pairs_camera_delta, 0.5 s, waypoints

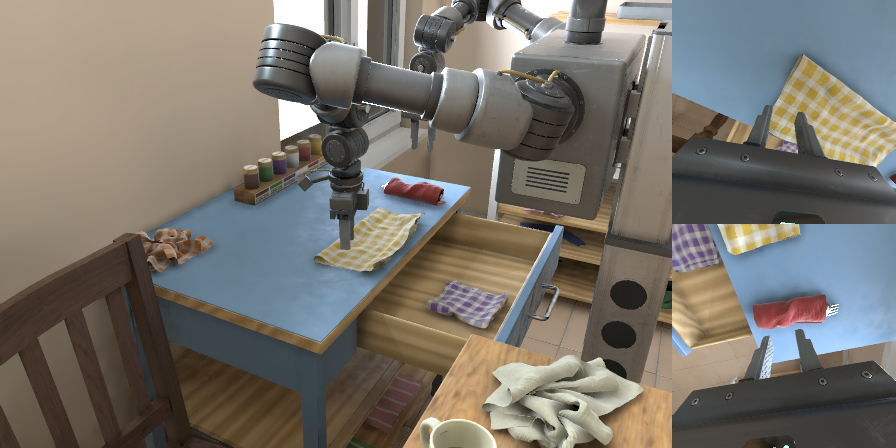R 228 -207 1544, 0 91 42, -87 -21 45, 32. L 24 32 1234, 3 89 46, 20 -46 87, 32. Base. Camera 1385, -1 -90 -43

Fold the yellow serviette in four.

R: position x=+1 y=+0 z=+0 | L: position x=-2 y=+11 z=+8 rotation rx=+0.7 ry=+15.9 rz=+7.8 | base forward=+0 left=+0 turn_left=+0.0
